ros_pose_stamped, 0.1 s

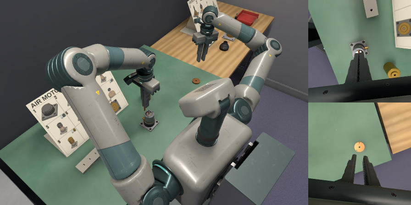R 443 -520 1036, 0 0 -100, -37 -93 0, 19. L 410 -62 1028, -1 1 -100, 100 7 -1, 2. Camera -106 389 1802, 48 -47 -74, -69 -72 1
right_pose: {position: {x: 0.4426, y: -0.5195, z: 1.0357}, orientation: {x: -0.982, y: 0.188, z: 0.000, w: 0.002}}
right_gripper: {position: 0.0189}
left_pose: {position: {x: 0.4104, y: -0.0620, z: 1.0280}, orientation: {x: -0.683, y: -0.731, z: -0.002, w: 0.006}}
left_gripper: {position: 0.0017}

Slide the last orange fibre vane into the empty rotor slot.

right_pose: {position: {x: 0.4427, y: -0.5193, z: 1.0357}, orientation: {x: -0.982, y: 0.188, z: 0.001, w: 0.002}}
left_pose: {position: {x: 0.4089, y: -0.0979, z: 1.0099}, orientation: {x: -0.643, y: -0.765, z: 0.002, w: 0.003}}
left_gripper: {position: 0.0005}
